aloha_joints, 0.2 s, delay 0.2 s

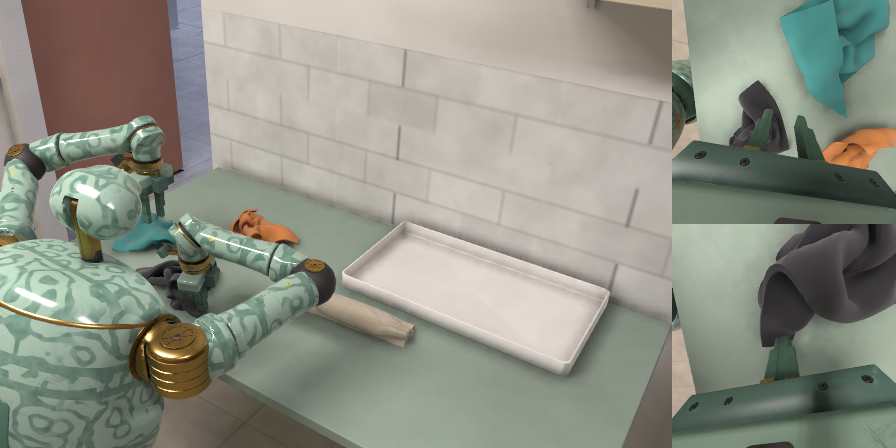R joints 113 15 -83 119 -132 116 133, 442 1 16, 12 5 -99, 92 37 13, 0. L joints 136 49 -91 106 -116 128 103, 528 234 138, 0 0 -100, 100 0 0, 32. Torso joints 110. Base. Camera -445 -943 972, 72 48 -50, 56 -83 2
[2.369, 0.855, -1.583, 1.844, -2.022, 2.242, 1.797, 0.29, 1.966, 0.260, -1.450, 2.083, -2.305, 2.031, 2.326, 0.00, 0.110, 0.000, 0.000, 0.000]

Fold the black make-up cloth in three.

[2.369, 0.854, -1.583, 1.844, -2.022, 2.242, 1.797, 0.29, 1.963, 0.314, -1.451, 2.122, -2.301, 2.029, 2.312, 0.00, 0.110, 0.000, 0.000, 0.000]
